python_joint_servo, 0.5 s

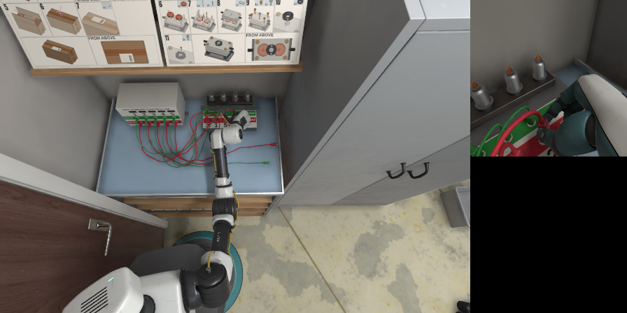R joints 45 12 70 -8 -65 72, 705 -380 993, 55 26 -79, 45 -89 2, 0, tips 15 38 124, 16 59 126, 7 45 63, -10 43 56, -22 42 51. Torso joints 354. Base. Camera 99 -282 2094, 34 -5 -94, -19 -98 -1
arm.servo_j([0.788, 0.217, 1.215, -0.137, -1.128, 1.252])
arm.gripper.move(0.000)
arm.move_thumb(0.015, 0.038, 0.124)
arm.move_index(0.016, 0.059, 0.126)
arm.move_middle(0.007, 0.045, 0.063)
arm.move_ring(-0.010, 0.043, 0.056)
arm.move_little(-0.022, 0.042, 0.051)
torso.move(0.354)
base.move(0.000, 0.000, 0.000)

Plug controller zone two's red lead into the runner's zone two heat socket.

arm.servo_j([0.759, 0.233, 1.236, -0.090, -1.098, 1.337])
arm.move_thumb(0.017, 0.053, 0.119)
arm.move_index(0.019, 0.043, 0.120)
arm.move_middle(0.007, 0.046, 0.062)
arm.move_ring(-0.011, 0.044, 0.055)
arm.move_little(-0.022, 0.042, 0.050)
